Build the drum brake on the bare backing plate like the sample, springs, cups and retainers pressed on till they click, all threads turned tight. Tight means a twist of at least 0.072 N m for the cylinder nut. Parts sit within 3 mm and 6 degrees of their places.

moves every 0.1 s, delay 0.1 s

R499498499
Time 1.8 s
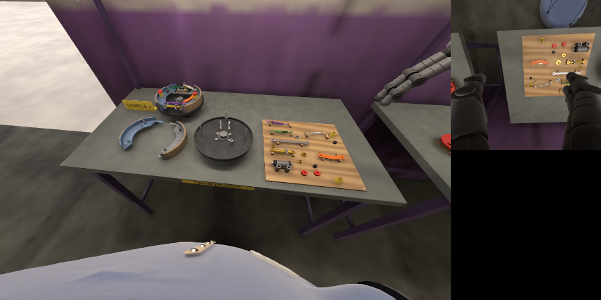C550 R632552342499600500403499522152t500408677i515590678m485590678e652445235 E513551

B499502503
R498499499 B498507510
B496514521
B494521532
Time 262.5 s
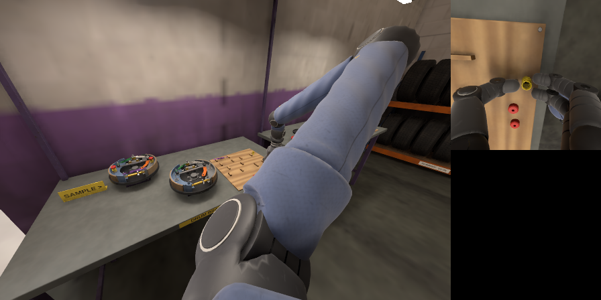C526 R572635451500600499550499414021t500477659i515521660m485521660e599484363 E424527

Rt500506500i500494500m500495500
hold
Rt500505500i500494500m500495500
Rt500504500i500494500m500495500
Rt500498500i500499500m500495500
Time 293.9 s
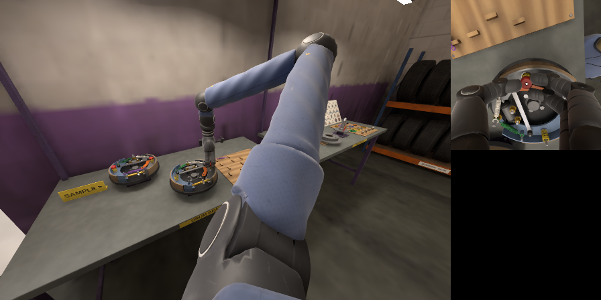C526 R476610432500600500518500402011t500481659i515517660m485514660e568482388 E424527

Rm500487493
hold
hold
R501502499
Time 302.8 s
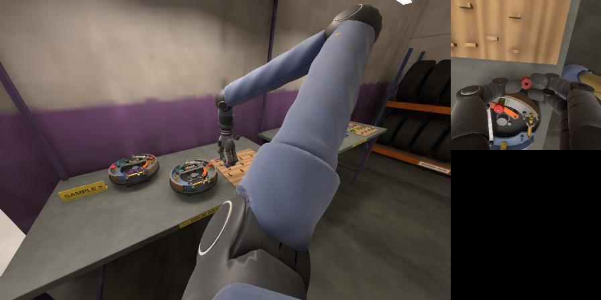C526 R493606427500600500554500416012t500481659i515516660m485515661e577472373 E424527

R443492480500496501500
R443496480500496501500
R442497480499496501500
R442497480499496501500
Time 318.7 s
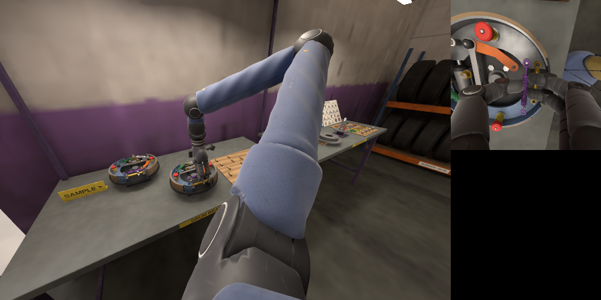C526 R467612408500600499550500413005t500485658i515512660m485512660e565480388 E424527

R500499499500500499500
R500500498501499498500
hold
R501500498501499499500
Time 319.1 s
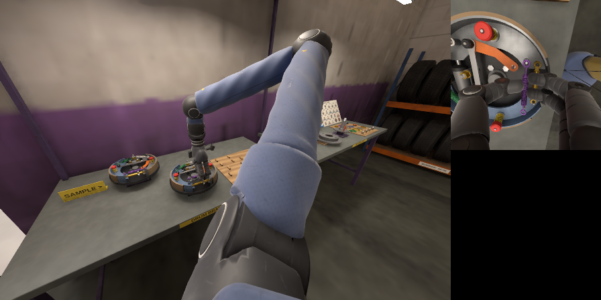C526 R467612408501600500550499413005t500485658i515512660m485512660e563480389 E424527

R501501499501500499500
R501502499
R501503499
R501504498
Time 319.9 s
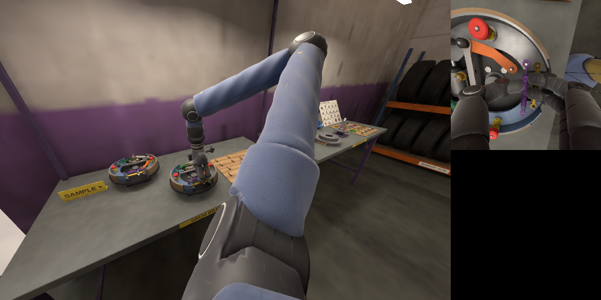C526 R467616408503600501550499414005t500485658i515512660m485512660e562481391 E424527

R501502498i500496498
R501498499
hold
hold
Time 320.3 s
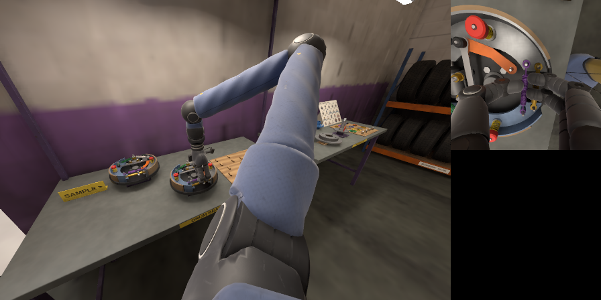C526 R467616408503600501550499414004t500485659i515511660m485511659e562482391 E424527

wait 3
Rt500506497i500495497m500496499
Rt500512494i500491495m500492497
Rt500517490i500486492m500487494
Rt500517489m500487493
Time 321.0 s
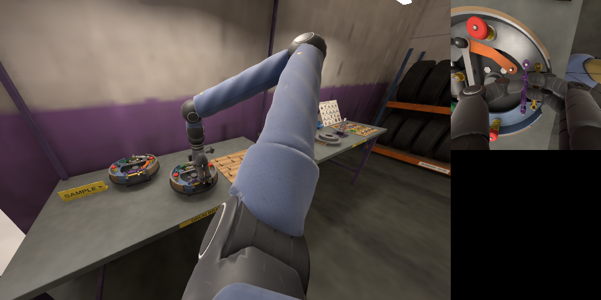C526 R467616408503600501550499414004t500485659i515511660m485511660e562482391 E424527

Rt500518488i500485491m500486492
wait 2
R501502499
R501504499
R501506499
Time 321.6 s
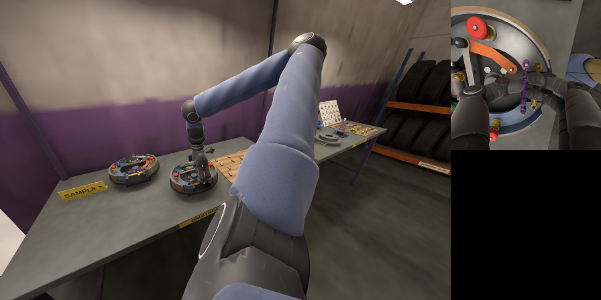C526 R467617408502600501551499414004t500485659i515511660m485511659e562482391 E424527

R501509499
R501511499
R501512499
hold
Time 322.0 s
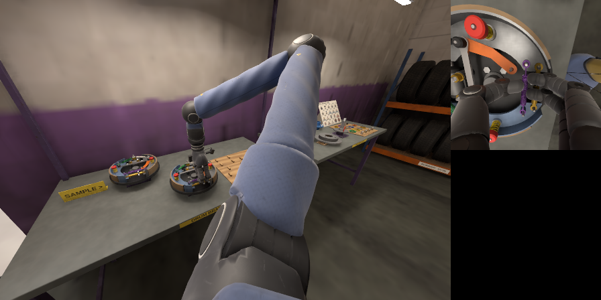C526 R467617408502600501551500414004t500485658i515511659m485511658e561483392 E424527

hold
R501505499t500514492i500489495m500489495
R501500499t500505498i500496499m500496499
R502499499t500499500i500501500m500501500
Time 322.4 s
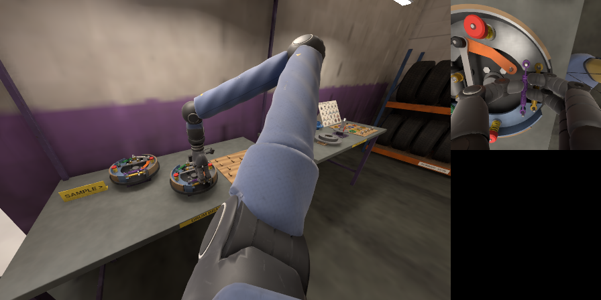C526 R467617408502600501551500414004t500485658i515511659m485511658e561483392 E424527

Rt500497500i500502500m500502500
Rt500496500i500504500m500503500
Rt500495500i500505500m500505500
R500499498t500488501i500515501m500515501
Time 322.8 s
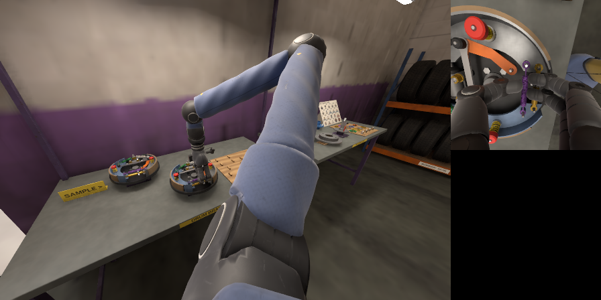C526 R467617408503600501550499414008t500482658i515513659m485512658e562482391 E424527

R500497498t500482502i500526501m500526502
R500488498t500482509i500538515m500538516
R500476499t500477517i500541518m500544519
R500463499t500474514i500522512m500525512
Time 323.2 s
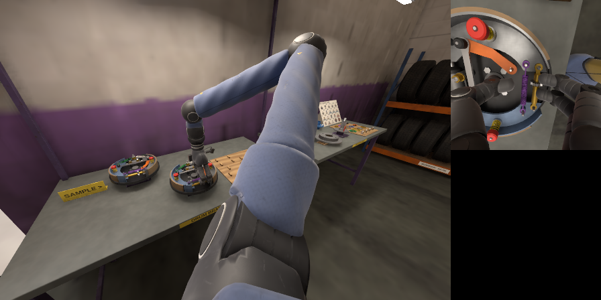C526 R467615407503600501550499414050t500465662i515538664m485537664e562481390 E424527

R499455501500500501500i500509505m500510505
R496449503499500501500t500490502i500500502m500499502
R494447506499500501500i500499502m500498502
R494452507499500501500t500499500
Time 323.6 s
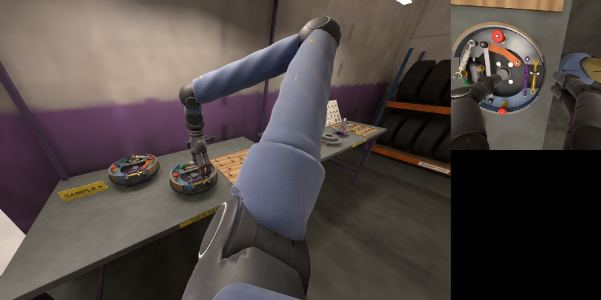C526 R466598408501600500550500414101t500439677i515562677m485563678e565473383 E424527

R494460506t500499500i500499500m500498500
R496470504
R497479502
R498488501500500501500
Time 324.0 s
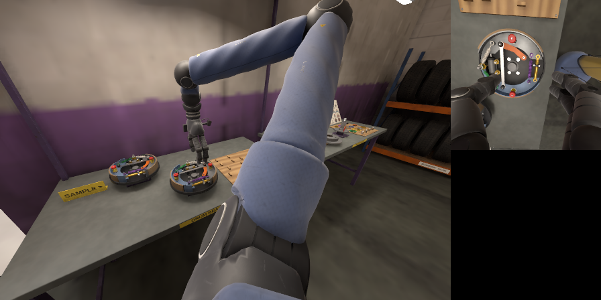C526 R463579411500600499551499414100t500438677i515561678m485560678e565465376 E424527

hold
hold
hold
hold
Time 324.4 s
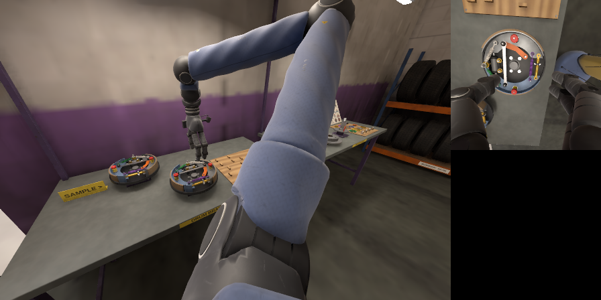C526 R463578412500600499550500414100t500438677i515561678m485560678e565465376 E424527

hold
hold
hold
hold
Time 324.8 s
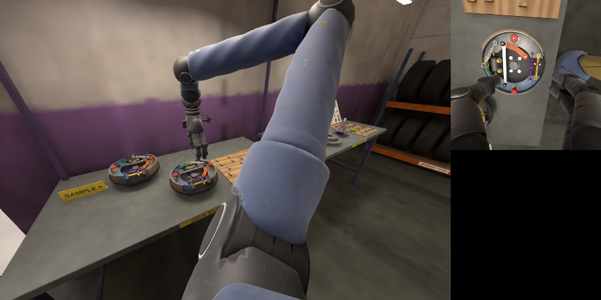C526 R463578412500600499550500414100t500438677i515561678m485560678e565465376 E424527

hold
hold
hold
hold
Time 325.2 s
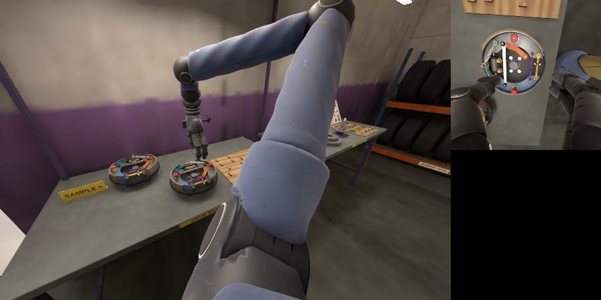C526 R463578412500600499550500414100t500438677i515561678m485560678e565465376 E424527

done
